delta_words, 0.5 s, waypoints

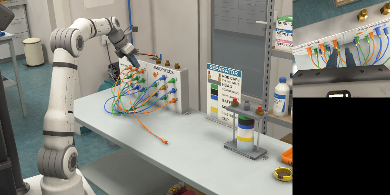R -80 526 1731, 43 87 24, 48 1 -87, 20. Base. Camera 722, -2 37 93, 100 6 0

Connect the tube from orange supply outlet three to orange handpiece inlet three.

R right 41 down 31 near 166 cw 34
